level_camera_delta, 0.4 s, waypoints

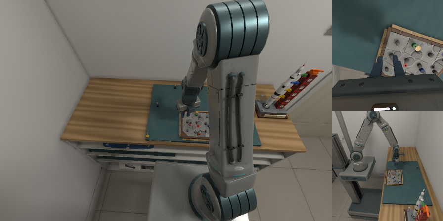R 106 659 435, 0 100 0, 94 0 33, 24. Base. Camera 756, 0 82 57, 100 0 0

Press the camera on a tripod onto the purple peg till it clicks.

R372503600500541500500 B500500500
